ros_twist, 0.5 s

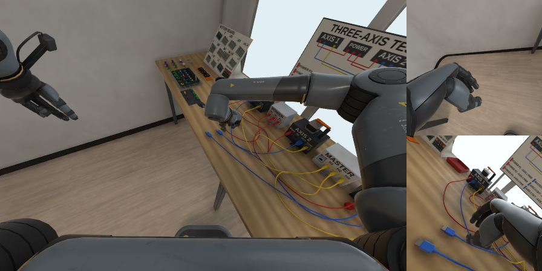R 559 -113 79, 6 -2 -100, 64 -77 5, 26, tips 17 25 123, 25 68 124, 6 68 124, -13 40 67. L 421 400 282, -1 -25 -97, -41 -88 23, 19, tips 17 -29 123, 25 -65 124, 6 -65 124, -13 -40 67. Base. Camera 126 0 557, 62 0 -78, 1 -100 0

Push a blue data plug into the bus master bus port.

right_twist: {linear: {x: 0.014, y: 0.016, z: -0.029}, angular: {x: 0.00, y: 0.00, z: -0.04}}
right_gripper: {position: 0.026}
right_thumb: {thumb_x: 0.000, thumb_y: 0.000, thumb_z: 0.000}
right_index: {index_x: 0.000, index_y: 0.000, index_z: 0.000}
right_middle: {middle_x: 0.000, middle_y: 0.000, middle_z: 0.000}
right_ring: {ring_x: 0.000, ring_y: 0.000, ring_z: 0.000}
left_twist: {linear: {x: 0.000, y: 0.000, z: 0.000}, angular: {x: 0.00, y: 0.00, z: 0.00}}
left_gripper: {position: 0.018}
left_thumb: {thumb_x: 0.000, thumb_y: 0.000, thumb_z: 0.000}
left_index: {index_x: 0.000, index_y: 0.000, index_z: 0.000}
left_middle: {middle_x: 0.000, middle_y: 0.000, middle_z: 0.000}
left_ring: {ring_x: 0.000, ring_y: 0.000, ring_z: 0.000}
cmd_vel: {linear: {x: 0.000, y: 0.000}, angular: {z: -0.002}}
